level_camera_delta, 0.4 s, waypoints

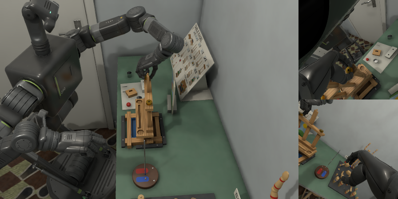R -183 711 473, 42 91 6, 90 -42 14, 46, tips 15 16 124, 24 77 125, 6 77 125, -10 40 66, -21 39 59. L -11 728 886, 0 100 0, 98 0 -19, 16, tips 15 -31 124, 24 -60 125, 6 -63 125, -10 -43 56, -22 -42 51. Base. Camera 1021, 0 71 71, 100 0 0

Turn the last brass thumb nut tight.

R499499500500500500499i500500500m500500500r500500500l500500500 L501500500501561499486t499492498i500502500m500508497r500501500l500500500 B500500500
